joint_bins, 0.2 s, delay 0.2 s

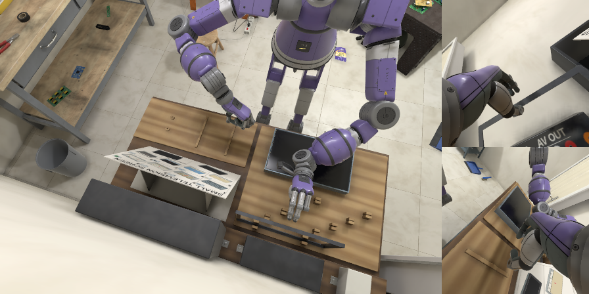R joints 50 63 -40 125 81 -59 -49, 403 -157 966, 31 1 -95, 2 100 1, 17, tips 17 25 107, 17 69 108, 6 43 74, -10 40 66. L joints 72 25 -79 72 -73 -63 126, 694 97 1054, 98 1 -18, -18 0 -98, 32, tips 15 -23 124, 23 -71 125, 6 -70 125, -10 -41 66. Torso joints 482. Camera 836 -28 1853, -34 -18 -92, -31 95 -7

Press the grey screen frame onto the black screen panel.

128 128 128 128 128 128 128 44 128 128 128 128 128 128 128 128 128 128 128 128 130 122 128 115 125 131 136 86 128 128 128 128 128 128 128 128 128 128 128 128 128
